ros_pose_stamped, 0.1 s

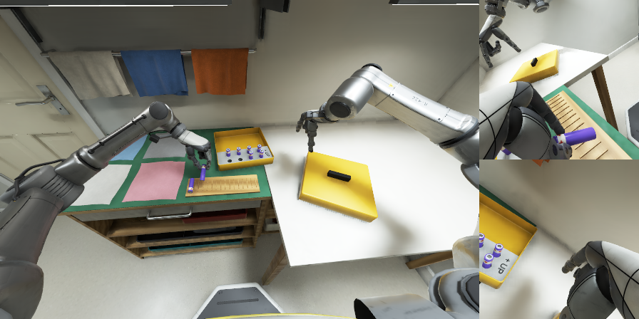R 612 -284 177, 0 0 -100, 100 0 0, 74, tips 9 -10 133, 17 112 134, 7 47 80, -11 44 71. L 567 110 93, -21 -8 -97, 16 98 -11, 5, tips 16 -36 135, 17 -65 135, 7 -48 70, -11 -46 62. Base. Head -4 45. Camera 137 -6 563, 70 -4 -71, -6 -100 0
right_pose: {position: {x: 0.6124, y: -0.2843, z: 0.1772}, orientation: {x: -0.707, y: -0.707, z: 0.000, w: 0.001}}
right_gripper: {position: 0.0737}
right_thumb: {thumb_x: 0.0087, thumb_y: -0.0101, thumb_z: 0.1330}
right_index: {index_x: 0.0166, index_y: 0.1123, index_z: 0.1339}
right_middle: {middle_x: 0.0066, middle_y: 0.0472, middle_z: 0.0805}
right_ring: {ring_x: -0.0108, ring_y: 0.0437, ring_z: 0.0714}
left_pose: {position: {x: 0.5671, y: 0.1098, z: 0.0927}, orientation: {x: -0.084, y: -0.990, z: 0.048, w: 0.104}}
left_gripper: {position: 0.0049}
left_thumb: {thumb_x: 0.0161, thumb_y: -0.0356, thumb_z: 0.1345}
left_index: {index_x: 0.0168, index_y: -0.0655, index_z: 0.1354}
left_middle: {middle_x: 0.0070, middle_y: -0.0480, middle_z: 0.0696}
left_ring: {ring_x: -0.0110, ring_y: -0.0458, ring_z: 0.0622}
base: {forward: 0.0000, left: 0.0000, turn_left: 0.000}
head: {pan: -0.064, tilt: 0.790}

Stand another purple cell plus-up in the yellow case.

right_pose: {position: {x: 0.6123, y: -0.2843, z: 0.1772}, orientation: {x: -0.707, y: -0.707, z: 0.000, w: 0.001}}
right_gripper: {position: 0.0735}
right_thumb: {thumb_x: 0.0088, thumb_y: -0.0099, thumb_z: 0.1331}
right_index: {index_x: 0.0166, index_y: 0.1123, index_z: 0.1338}
right_middle: {middle_x: 0.0062, middle_y: 0.0469, middle_z: 0.0806}
right_ring: {ring_x: -0.0109, ring_y: 0.0433, ring_z: 0.0718}
left_pose: {position: {x: 0.5727, y: 0.0988, z: 0.1056}, orientation: {x: -0.120, y: -0.990, z: 0.071, w: 0.032}}
left_gripper: {position: 0.0000}
left_thumb: {thumb_x: 0.0161, thumb_y: -0.0431, thumb_z: 0.1323}
left_index: {index_x: 0.0178, index_y: -0.0576, index_z: 0.1332}
left_middle: {middle_x: 0.0069, middle_y: -0.0482, middle_z: 0.0694}
left_ring: {ring_x: -0.0110, ring_y: -0.0457, ring_z: 0.0618}
